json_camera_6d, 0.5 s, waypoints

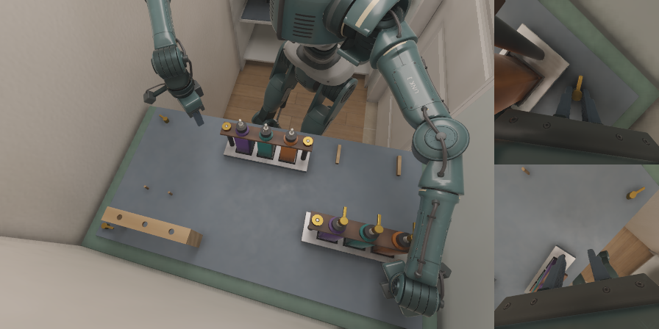R -156 -147 738, 9 40 91, -56 -73 38, 42. L 395 316 653, 34 32 89, 23 89 -40, 18. Base. Camera 783, -9 -39 -91
{"right": {"position": [-0.156, -0.147, 0.738], "rotation": [-0.821, 0.549, -0.157, -0.564, -0.735, 0.377], "gripper": 0.042}, "left": {"position": [0.395, 0.316, 0.653], "rotation": [0.912, -0.341, -0.229, 0.229, 0.886, -0.404], "gripper": 0.018}, "base": [0.000, 0.000, 0.000]}

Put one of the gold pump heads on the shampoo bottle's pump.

{"right": {"position": [-0.156, -0.147, 0.738], "rotation": [-0.821, 0.549, -0.157, -0.564, -0.735, 0.377], "gripper": 0.042}, "left": {"position": [0.369, 0.234, 0.505], "rotation": [0.846, -0.512, -0.151, 0.424, 0.816, -0.392], "gripper": 0.009}, "base": [0.000, 0.000, 0.000]}
